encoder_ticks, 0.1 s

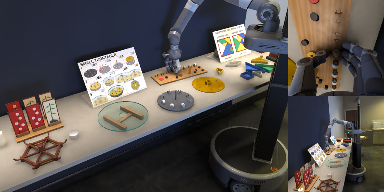R joints 6 66 7 87 -22 33 41, 647 -9 36, 0 0 -100, 76 -65 0, 36, tips 0 -31 176, 30 28 178, 0 29 178, -30 28 178. Torso joints 950. Base. Camera 79 1804 972, 35 -77 -53, -92 -40 -4
2116,2794,2127,3036,1801,2423,2515,36,0,-31,176,30,28,178,0,29,178,-30,28,178,950,0,0,2048

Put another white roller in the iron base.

2116,2793,2127,3037,1801,2422,2516,31,0,-26,175,30,25,178,0,25,178,-30,24,178,950,0,0,2048
